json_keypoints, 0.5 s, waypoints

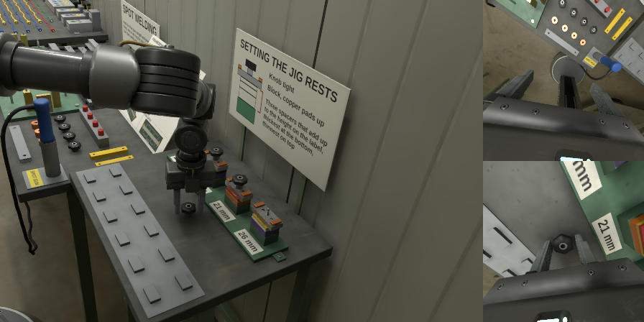R 474 -462 26, 0 0 -100, 78 -63 0, 45. L 353 159 349, 0 0 -100, 0 -100 0, 110. Base. Camera -126 -1008 683, 70 48 -53, 61 -79 10
{"right": {"points": [474.7, -462.1, 145.5, 449.1, -441.2, 25.7, 499.6, -482.0, 25.4]}, "left": {"points": [352.9, 159.1, 469.5, 352.8, 94.2, 349.5, 352.8, 224.2, 349.5]}, "base": [0.0, 0.0, 0.000]}

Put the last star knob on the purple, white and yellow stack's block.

{"right": {"points": [474.5, -461.2, 146.2, 457.6, -447.4, 26.3, 491.1, -474.4, 26.1]}, "left": {"points": [352.4, 159.9, 469.5, 352.4, 94.8, 349.5, 352.4, 224.8, 349.5]}}
